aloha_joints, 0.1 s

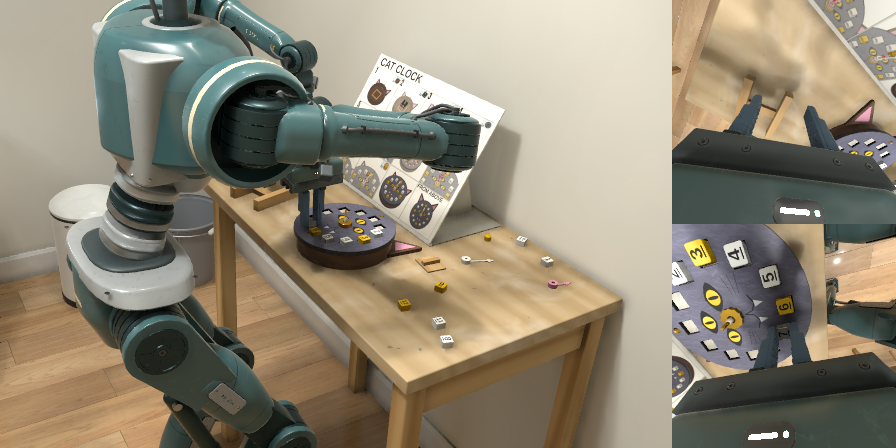R joints 82 16 -102 122 -105 83 19, 276 -8 839, 0 0 -100, -100 2 0, 17. L joints 103 55 -116 124 -92 73 -88, 367 214 878, -1 0 -100, 42 -91 0, 60. Torso joints 364. Base. Camera -382 -1105 1519, 48 74 -47, 85 -53 4
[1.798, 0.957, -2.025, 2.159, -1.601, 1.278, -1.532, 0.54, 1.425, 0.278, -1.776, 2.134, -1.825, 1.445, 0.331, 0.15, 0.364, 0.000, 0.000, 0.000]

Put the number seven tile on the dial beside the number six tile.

[1.798, 0.957, -2.025, 2.159, -1.601, 1.278, -1.532, 0.54, 1.421, 0.278, -1.780, 2.132, -1.830, 1.442, 0.330, 0.09, 0.364, 0.000, 0.000, 0.000]
